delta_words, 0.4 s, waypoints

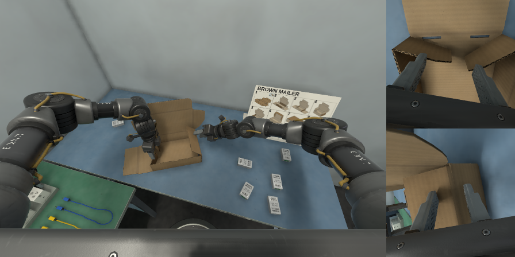R 30 658 475, -70 63 32, 69 71 14, 40. L -202 672 382, 0 100 -1, 6 1 100, 70. Base. Head 0 52. Camera 752, 0 79 62, 100 0 0

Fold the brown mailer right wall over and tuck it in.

R left 13 down 6 near 1 tipaway 0 open 1 L left 2 down 12 near 1 tipaway 1 open 1 B500500500
